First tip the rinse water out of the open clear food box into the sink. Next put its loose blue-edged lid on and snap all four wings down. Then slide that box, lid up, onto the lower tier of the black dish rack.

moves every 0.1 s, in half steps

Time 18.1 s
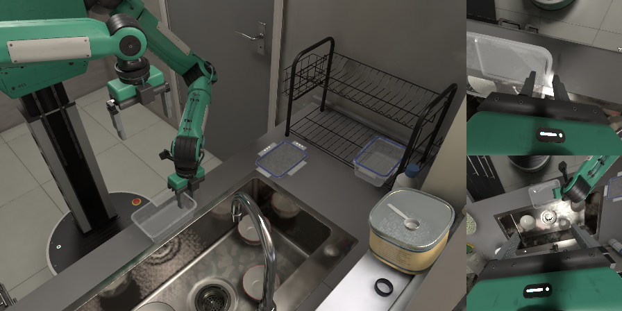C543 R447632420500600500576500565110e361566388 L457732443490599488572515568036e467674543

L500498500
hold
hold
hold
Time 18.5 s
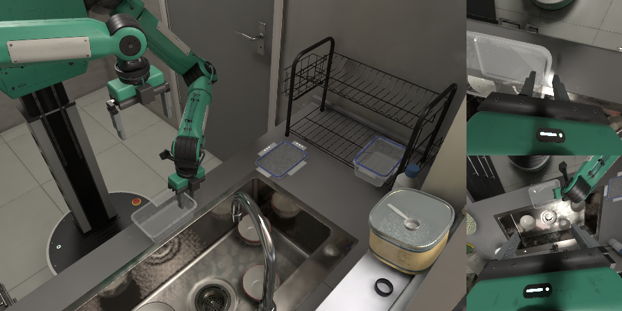C543 R447632420500600500576500565110e361566388 L458732443490599488572515568036e467674543

L499482502
L501460506
L508432510
R494500501500500500460 L515418520500500500540
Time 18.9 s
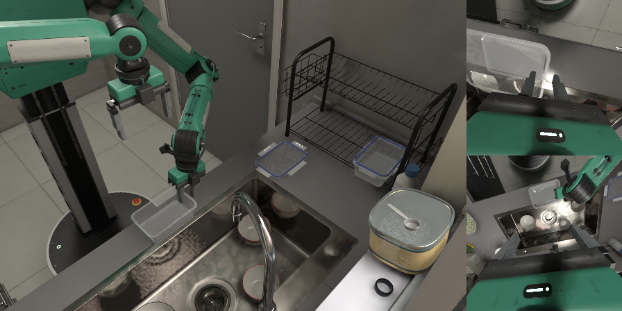C543 R447632420500600500576500565110e361566388 L459724444490599488572515568036e470672544

R488512499501500498460 L538432541501500498540
R479528495502500497460 L558458560504500498540
R465550491503498495460 L572478572504500498538
R451570486505498493460 L574488576504500498500
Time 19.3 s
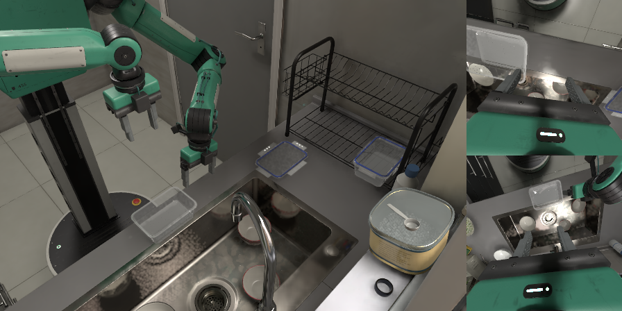C543 R444638419502600501576498565043e357569384 L470714456492599489572513568105e476664555

R444580483507498493460 L573494574505500496500
R441586483508498491476e449546458 L574494576505500496500e521454558
R443584485508498491500 L574494576505500496500
R444584486507498493500 L576494577505500496500
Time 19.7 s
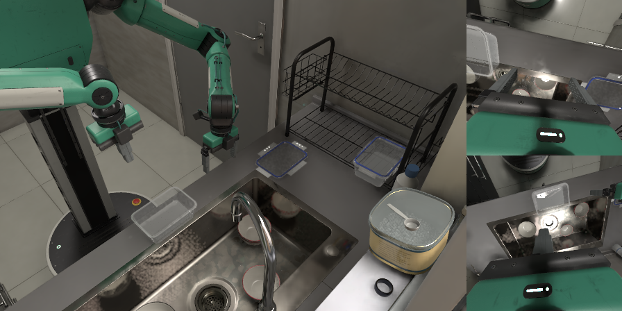C543 R432656415508599507575490566000e346578374 L487713471494600493572510568110e480655568

R444584486507498493500 L576494577505500496500
R444584486506498492500 L576492577505500496500
R443584485506498492500e448548474 L574492576505500496500
R443584485507498493500e452548479 L573492574
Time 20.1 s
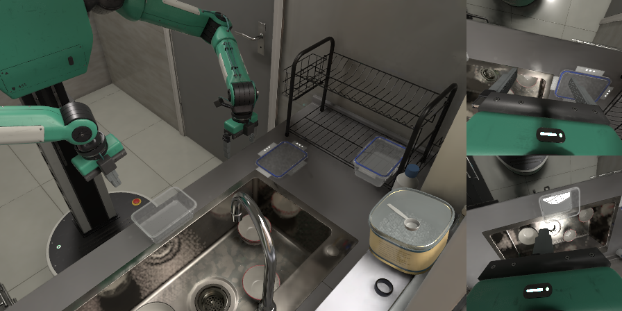C543 R421675412513598512573482566000e335589368 L504713488496600496572506569110e481645579

R443584485507498493500 L574492576503500495500
R444584486507498493500 L574492576505500496500
R444582486506498492500 L573492574505500496500
R446576487506498492500 L569494569505500496500
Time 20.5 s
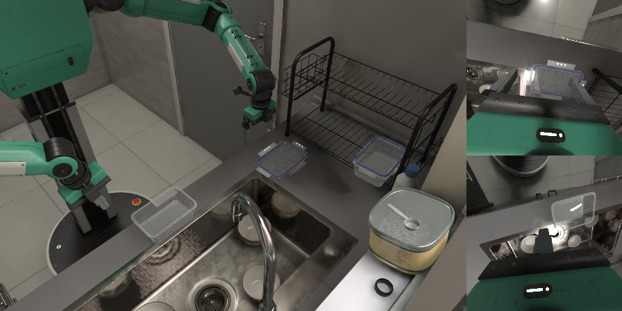C543 R410693409518597517571475566000e323600364 L520712503498600499573502569110e482637587

R461554490505498493500 L550494551
R477530494 L527496531
R488516496501500498500 L513496516501500498500
R491510499 L506498509
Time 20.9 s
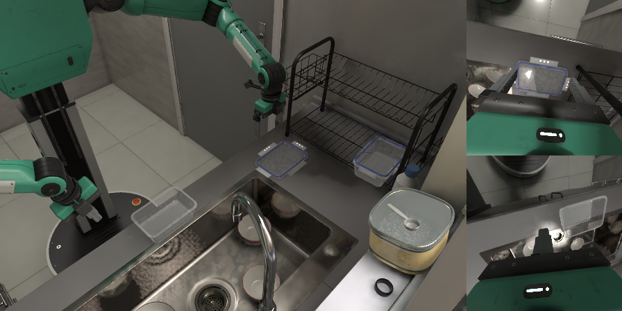C543 R404702407521596520569471566000e317606363 L528711511499600500573500569110e482634589

L502498504
R496500499 L499498502
hold
L497496501
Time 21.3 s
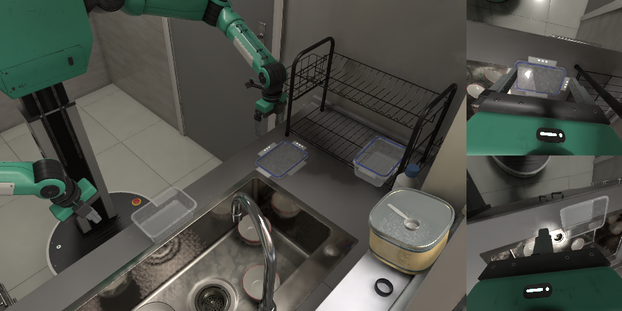C543 R404703407521596520569471566000e317607363 L529711512500600500573500569110e482633589

hold
hold
L497498501
hold
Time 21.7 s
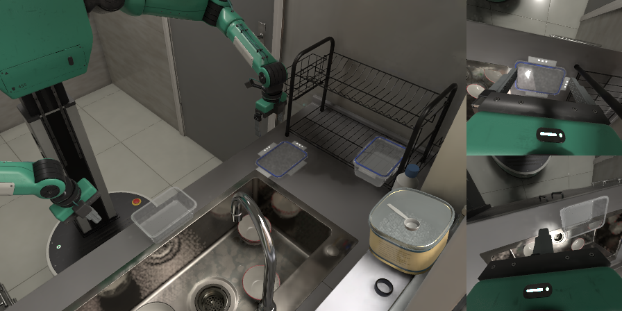C543 R404703407521596520569471566000e317607363 L529711512500600500573500569110e482633589

R496498499
R494498501
hold
hold
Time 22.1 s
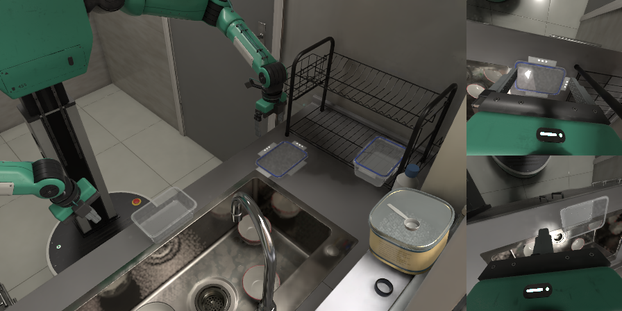C543 R404703407521596520569471566000e316606363 L529711512500600500573500569110e482633589

R497498501
hold
L497506501
L496522499
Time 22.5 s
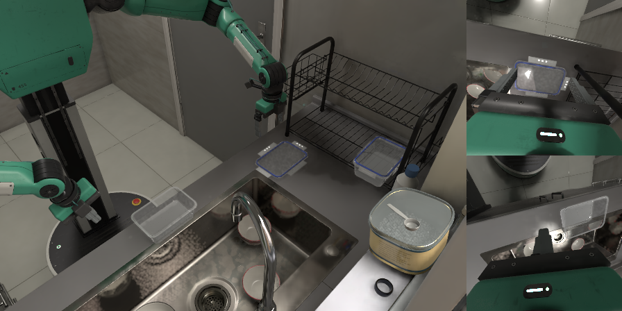C543 R404702407521596520569471566000e316606363 L529712512500600500573500569110e482634589

L493546500
L491570499
L492578497
L493566500
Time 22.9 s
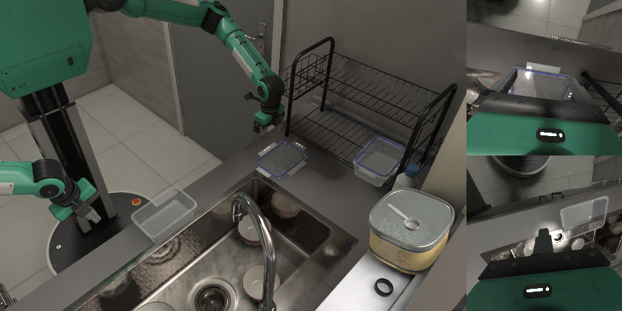C543 R404702407521596520569471566000e316606363 L528726511499600500573500569110e480641586

L494548501
L496538499
L497532501
L497528501
